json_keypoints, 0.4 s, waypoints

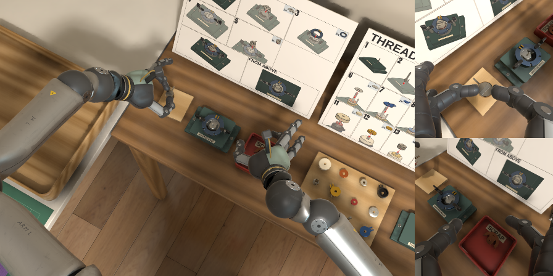R 558 176 112, 62 44 -64, 62 -78 7, 64, tips 0 -41 145, 23 101 131, 0 40 147, -23 102 129. L 593 425 93, 48 -47 -74, -77 -64 -8, 15, tips 0 19 129, 23 -78 145, 0 -14 131, -23 -79 145. Camera 158 120 1271, 29 14 -95, 40 -91 -1
{"right": {"points": [483.4, 122.6, 188.9, 532.3, 208.1, 108.6, 584.4, 143.1, 114.6], "thumb": [0.0, -41.5, 144.9], "index": [23.0, 101.0, 130.7], "middle": [0.0, 39.7, 146.6], "ring": [-23.0, 102.4, 129.0]}, "left": {"points": [535.5, 482.5, 181.7, 579.2, 414.3, 91.4, 606.1, 436.7, 94.3], "thumb": [0.0, 18.9, 129.4], "index": [23.0, -78.0, 144.7], "middle": [0.0, -13.9, 130.8], "ring": [-23.0, -78.6, 144.7]}}

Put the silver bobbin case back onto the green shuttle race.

{"right": {"points": [451.9, 44.8, 218.9, 503.0, 130.5, 140.0, 552.5, 62.4, 143.2], "index": [23.0, 103.5, 129.0], "middle": [0.0, 40.5, 146.7], "ring": [-23.0, 101.9, 129.6]}, "left": {"points": [530.3, 392.5, 181.6, 580.7, 329.7, 92.0, 596.0, 342.7, 93.7], "thumb": [0.0, 9.0, 123.4], "index": [23.0, -78.0, 144.6], "middle": [0.0, 0.3, 122.0], "ring": [-23.0, -78.7, 144.6]}}
